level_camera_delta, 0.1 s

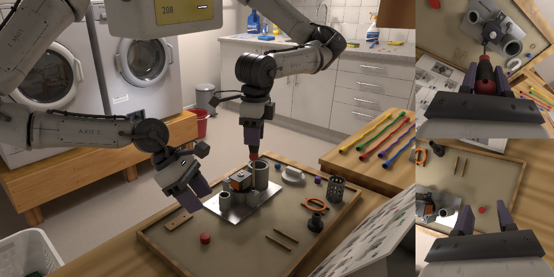R -37 407 543, 56 80 -21, -35 0 -94, 46. L 105 337 700, 0 100 1, 37 -1 93, 32. Base. Camera 570, -2 43 90, 100 4 0

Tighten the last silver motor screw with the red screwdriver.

R500500500 L502502502500559500468 B500500500
